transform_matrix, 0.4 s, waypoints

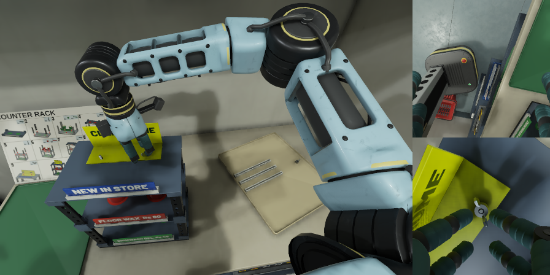R 485 -66 1219, 7 -3 -100, -99 -10 -7, 15, tips 19 -15 131, 19 16 131, -19 16 131, -19 -16 131. L 333 402 1121, -1 -9 -100, 99 -17 0, 112, tips 19 66 131, 19 -66 131, -19 -66 131, -19 66 131. Base. Head -32 44. Camera 124 -42 1577, 61 -38 -70, -53 -85 0
right matrix: 0.101 -0.992 0.075 0.485 -0.994 -0.103 -0.034 -0.066 0.041 -0.071 -0.997 1.219; gripper: 0.015; thumb: 0.019 -0.015 0.131; index: 0.019 0.016 0.131; middle: -0.019 0.016 0.131; ring: -0.019 -0.016 0.131
left matrix: 0.168 0.986 -0.015 0.333 0.982 -0.169 -0.090 0.402 -0.091 0.001 -0.996 1.121; gripper: 0.112; thumb: 0.019 0.066 0.131; index: 0.019 -0.066 0.131; middle: -0.019 -0.066 0.131; ring: -0.019 0.066 0.131
base: 0.000 0.000 0.000
head: -0.557 0.770

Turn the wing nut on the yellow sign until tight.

right matrix: 0.952 -0.306 -0.008 0.469 -0.306 -0.952 0.006 -0.079 -0.009 -0.003 -1.000 1.224; gripper: 0.016; thumb: 0.020 -0.016 0.131; middle: -0.019 0.015 0.131; ring: -0.019 -0.016 0.132
left matrix: 0.168 0.986 -0.014 0.333 0.982 -0.169 -0.089 0.402 -0.090 0.001 -0.996 1.121; middle: -0.019 -0.067 0.131
